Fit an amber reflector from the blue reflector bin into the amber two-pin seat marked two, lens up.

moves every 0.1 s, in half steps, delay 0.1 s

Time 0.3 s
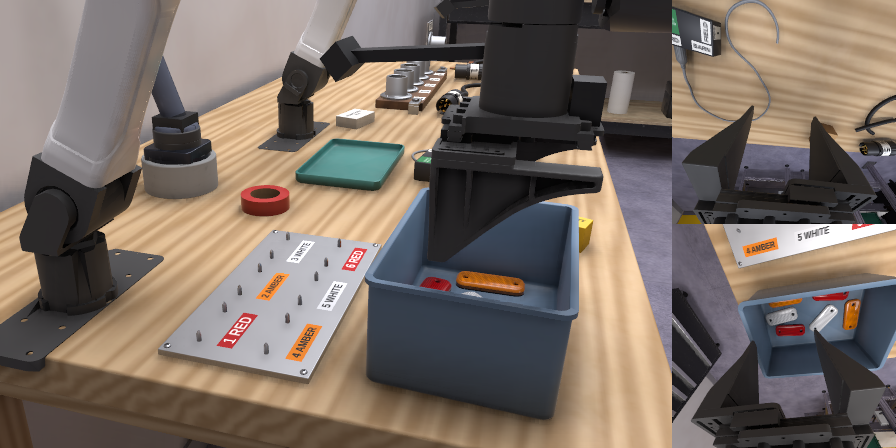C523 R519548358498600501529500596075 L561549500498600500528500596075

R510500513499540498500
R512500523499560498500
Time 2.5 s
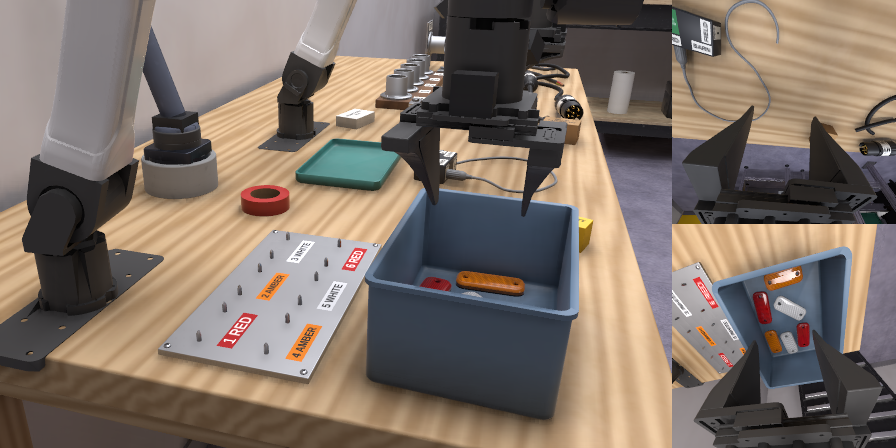C523 R529548375498600500593501465071 L561549500498600500528500596075

R536556564506506499500
R535570563506506499500
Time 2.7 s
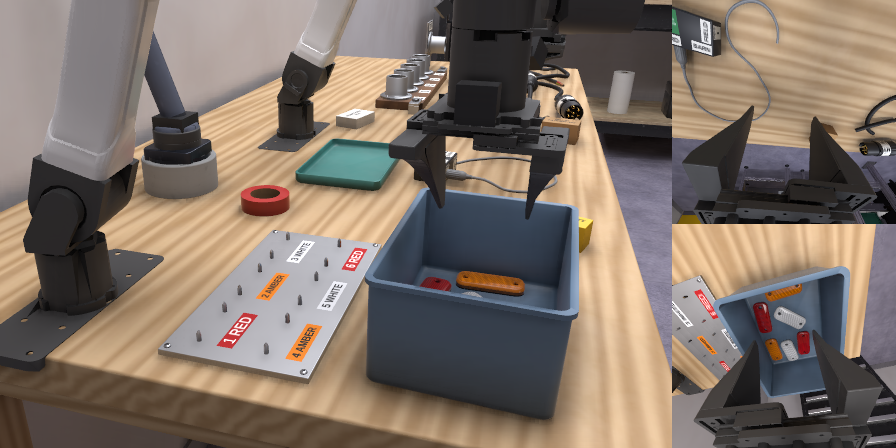C523 R532551379499600501593501463071 L561549500498600500528500596075

R527578549506506499500
R516572530
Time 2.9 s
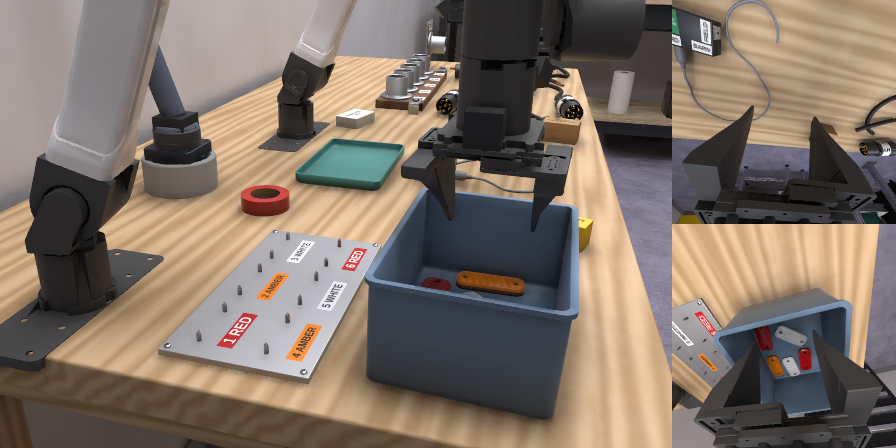C523 R535557385500600503592501462071 L561549500498600500528500596075

R505558516
R500538507
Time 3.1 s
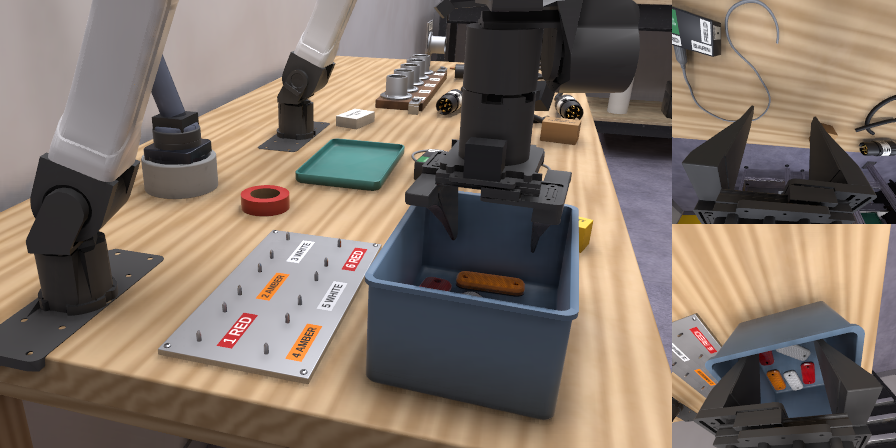C523 R536563387500600504592501461071 L561549500498600500528500596075

hold
hold
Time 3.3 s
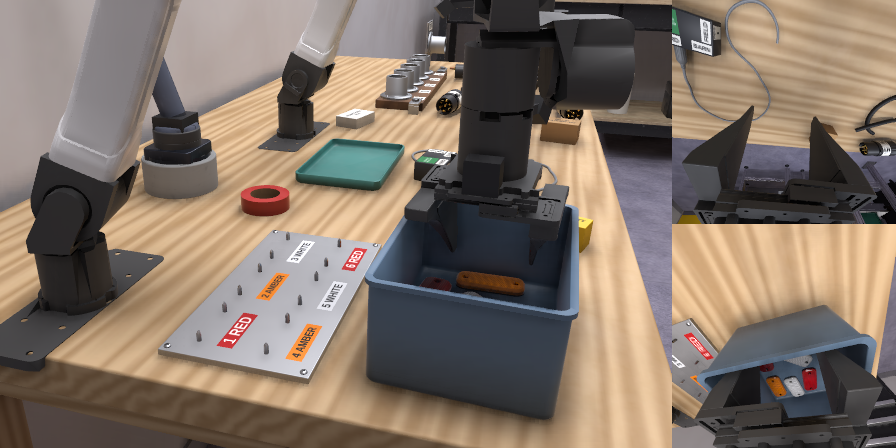C523 R536566387501600504592501460071 L561549500498600500528500596075

hold
R497514502
R497522499499498503500
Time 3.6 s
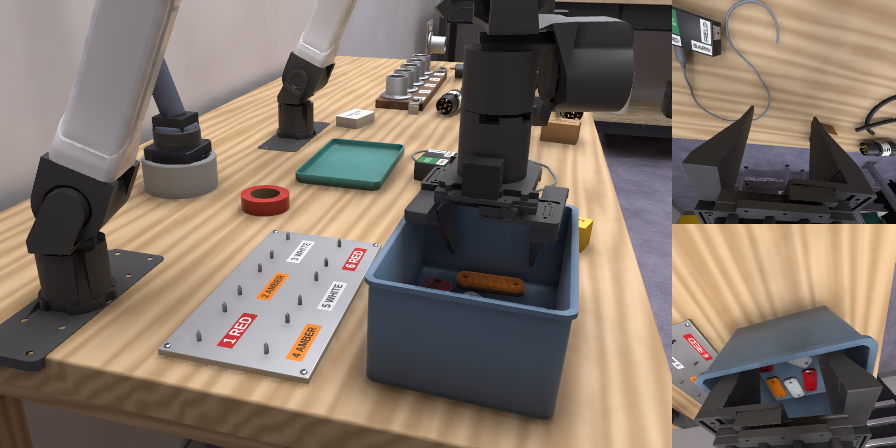C523 R536566387501600504592501461071 L561549500498600500528500596075

R498526501
R500526500
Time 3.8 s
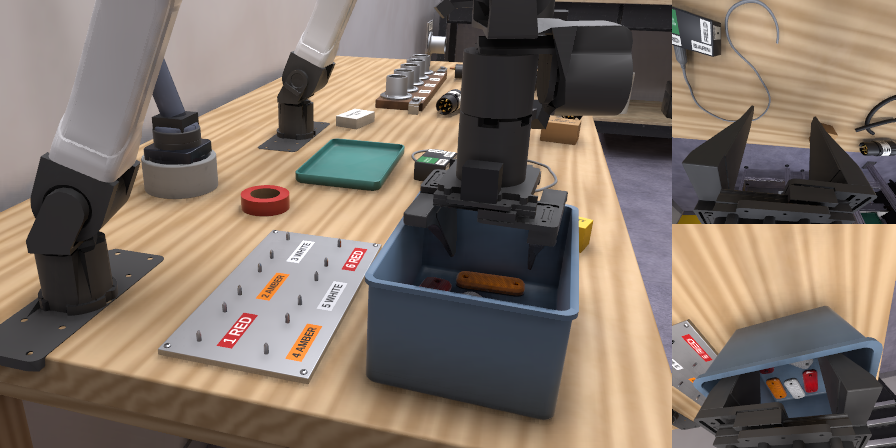C523 R536567387500600504592501460071 L561549500498600500528500596075

R498526501
R499526503
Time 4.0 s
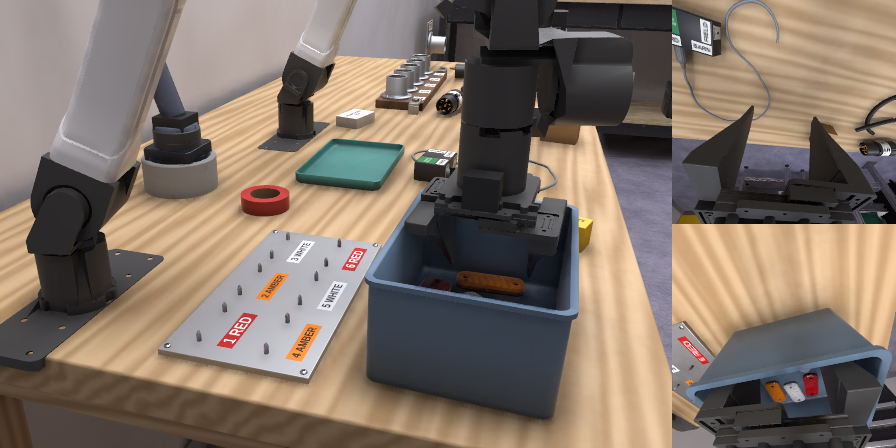C523 R536569387500600504592502461071 L561549500498600500528500596075

R498524501
R499522498
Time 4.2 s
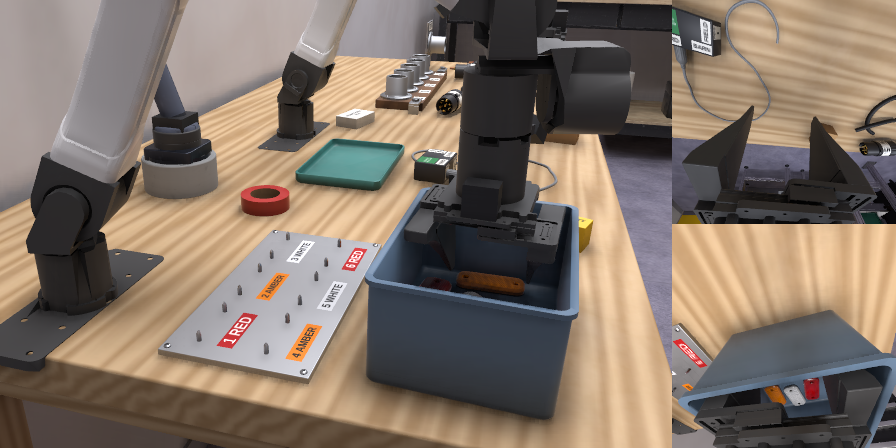C523 R536571387500600504592502461071 L561549500498600500528500596075

hold
R498510501
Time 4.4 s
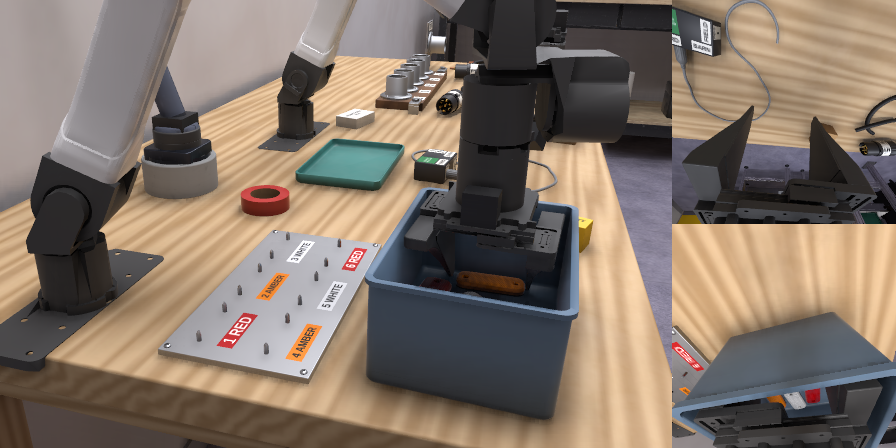C523 R536573387500600504592502461071 L561549500498600500528500596075

hold
R497508499498500501484
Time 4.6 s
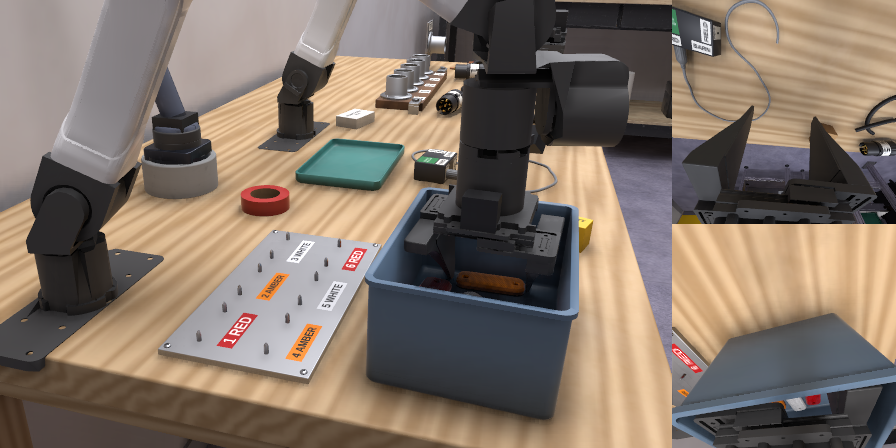C523 R536573387500600504592501461071 L561549500498600500528500596075

hold
hold
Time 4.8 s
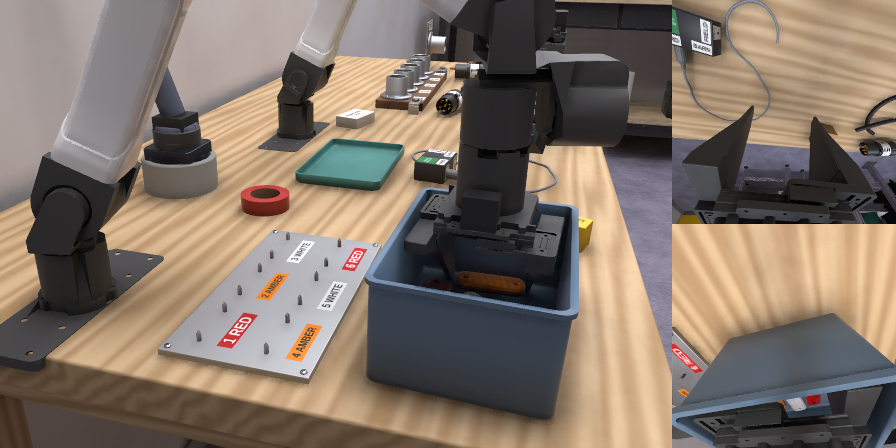C523 R536573387500600504592501461065 L561549500498600500528500596075

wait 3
R500482496500500500500
R500456493
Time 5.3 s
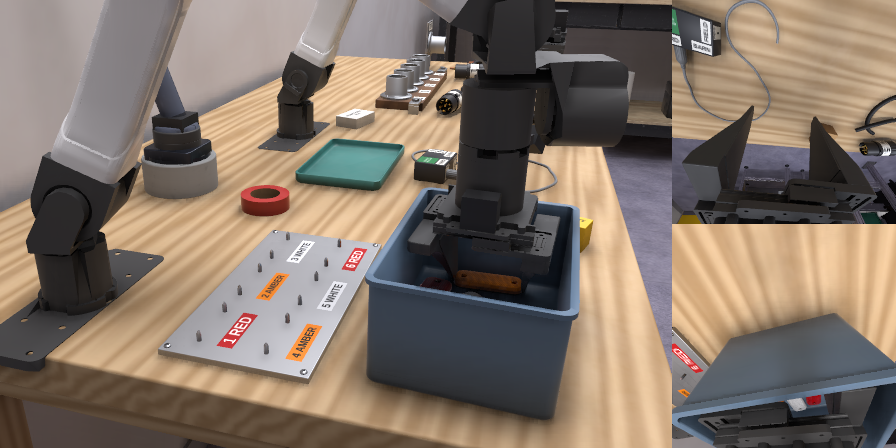C523 R536573387500600504592502461064 L561549500498600500528500596075

R500420496499498498500
R501390495
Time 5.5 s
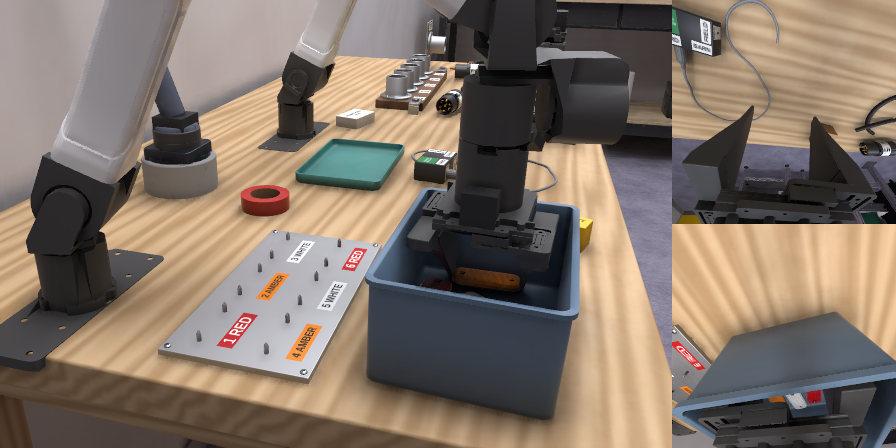C523 R536571387499600504592503461064 L561549500498600500528500596075

R489376493500490496500
R468382494500478496500
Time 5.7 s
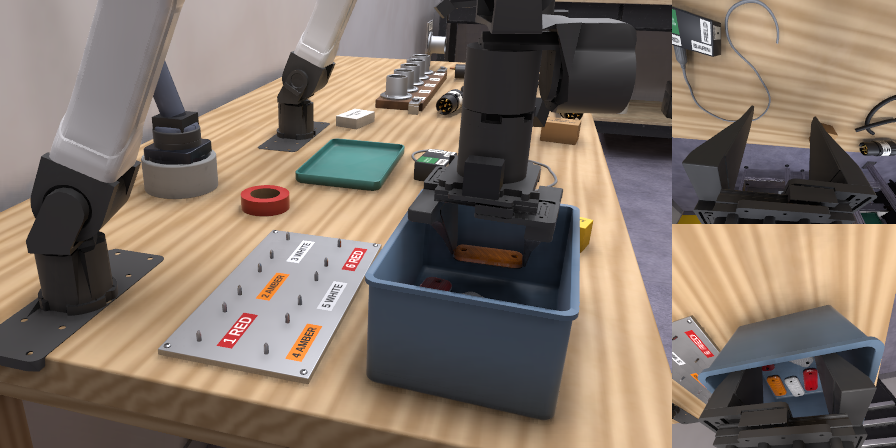C523 R536563386499600504592502462064 L561549500498600500528500596075

R430414496499454498500
R397450499499430498500
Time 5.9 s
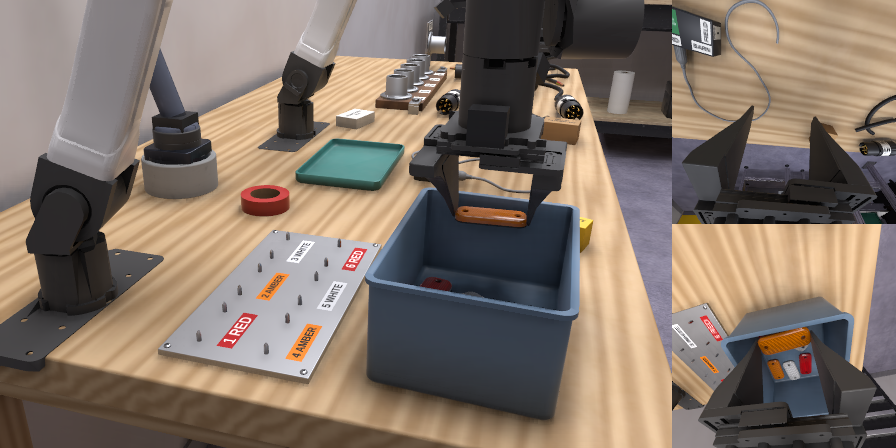C523 R534553386500600504594501466064 L561549500498600500528500596075

R378476499501414497500
R366490499501408497500
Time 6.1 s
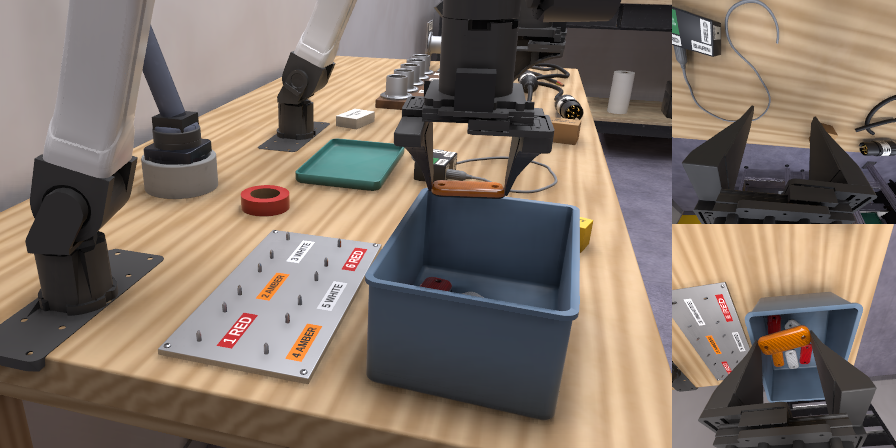C523 R524547386500600504600500490064 L561549500498600500528500596075

R365498500501406497500
R366502502501408497500
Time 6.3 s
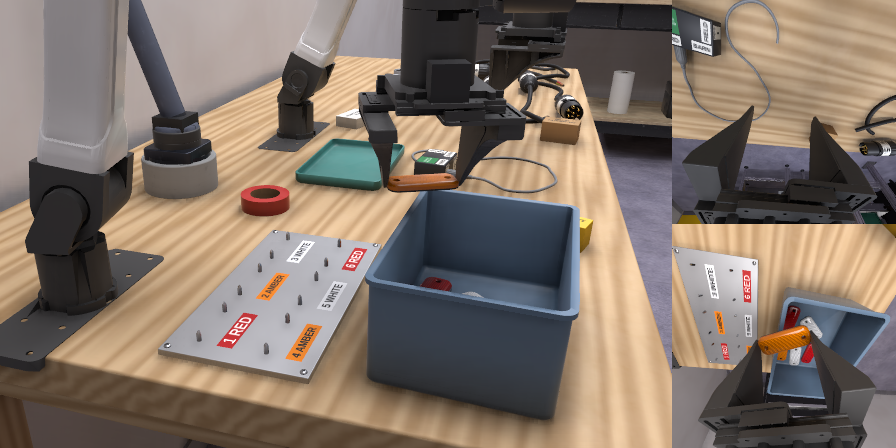C523 R515547386500600504599500511064 L561549500498600500528500596075

R371512499502408496500
R376526500502410496500
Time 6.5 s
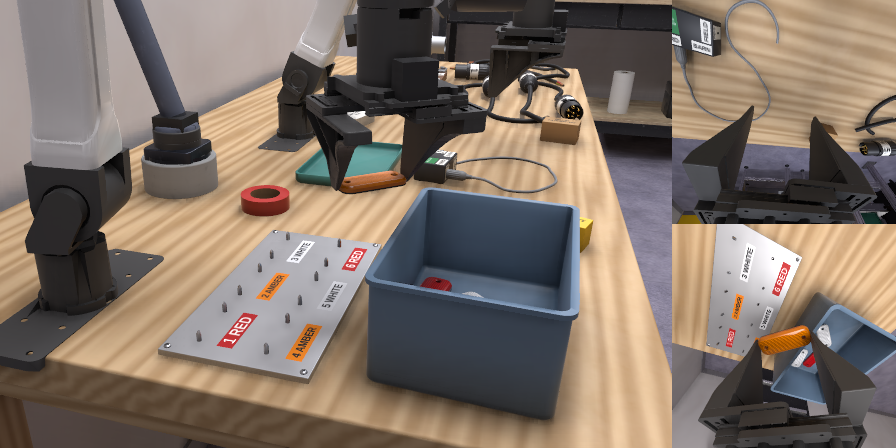C523 R504547386499600504592499539064 L561549500498600500528500596075

R391548501502414496500
R407568505502422499500
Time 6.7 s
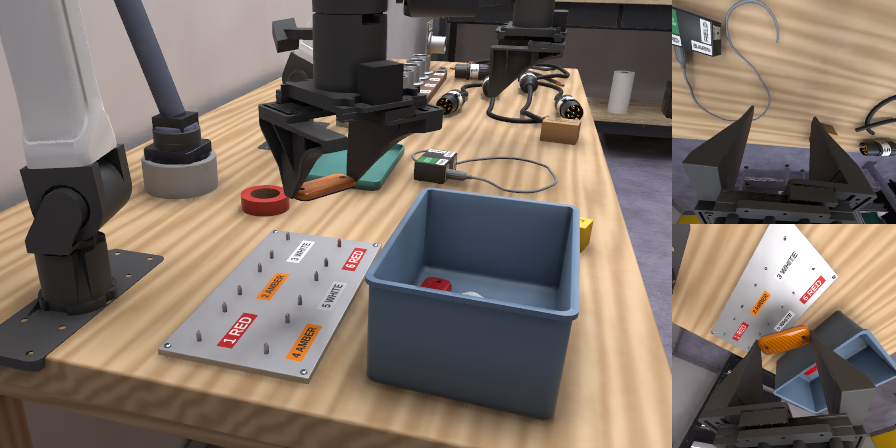C523 R493548386499600505578498562064 L561549500498600500528500596075

R431580502502436499500
R452582501502452499500
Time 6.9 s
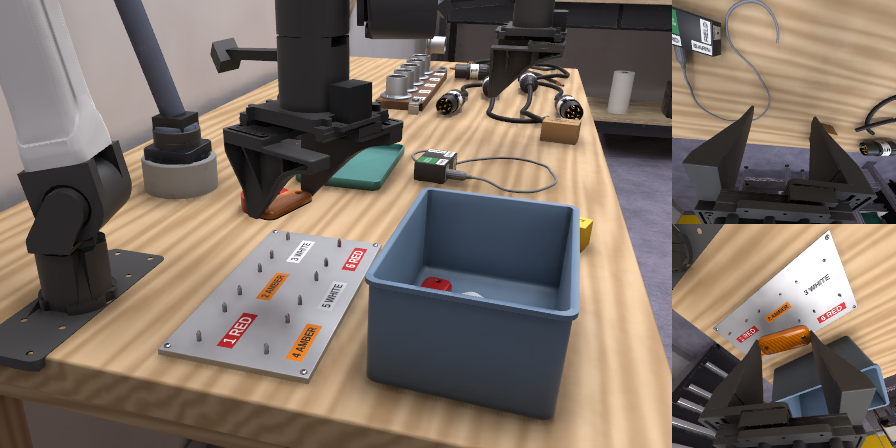C523 R483555386498600505557497582064 L561549500498600500528500596075

R469566500502468499500
R479548501500478500500
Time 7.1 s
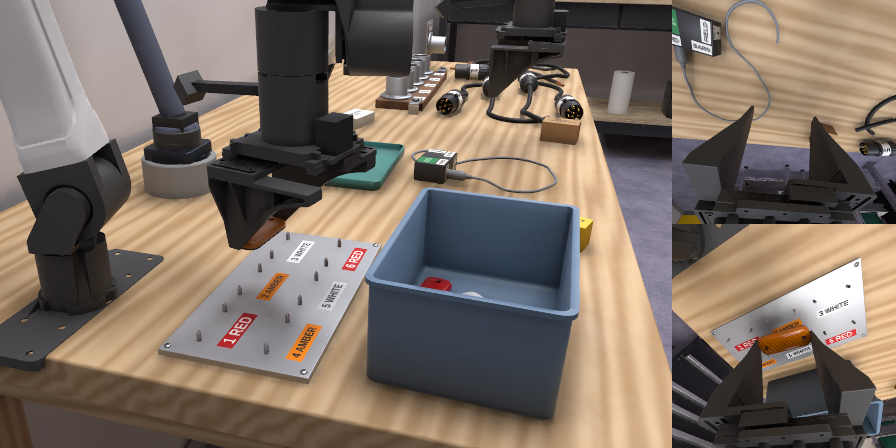C523 R480561386498600505548497588064 L561549500498600500528500596075

R487526501
R494512501500494500500
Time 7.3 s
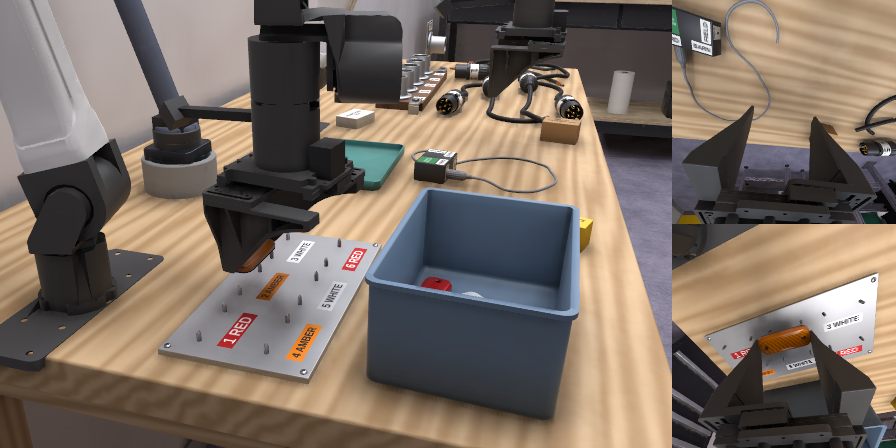C523 R478566386497600505541497591064 L561549500498600500528500596075

hold
hold
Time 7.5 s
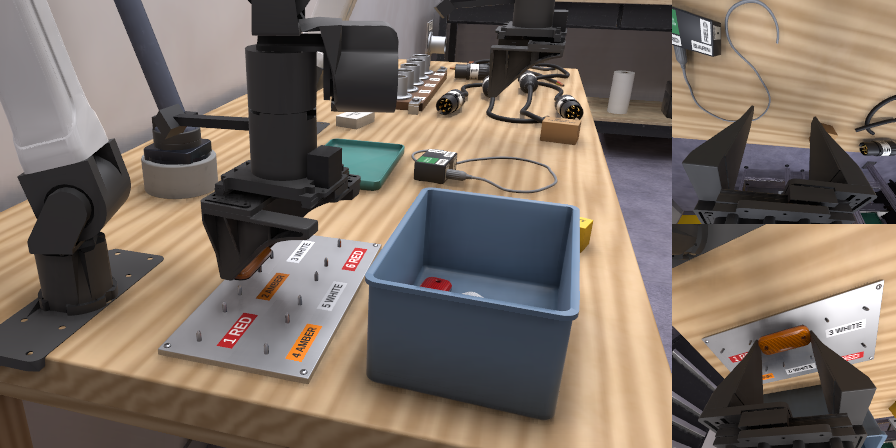C523 R477567386497600505540497592064 L561549500498600500528500596075

hold
R498506504501498502500
R497510507504496502500
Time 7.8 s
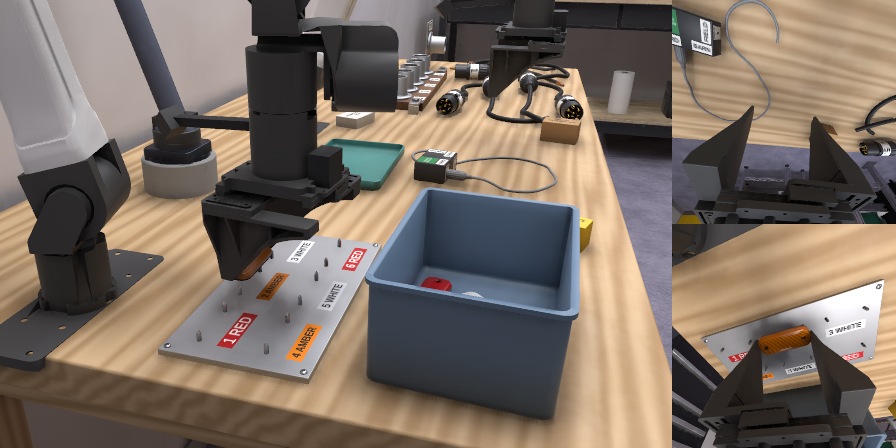C523 R477567386498600505540496592064 L561549500498600500528500596075

R497512507
R499510505
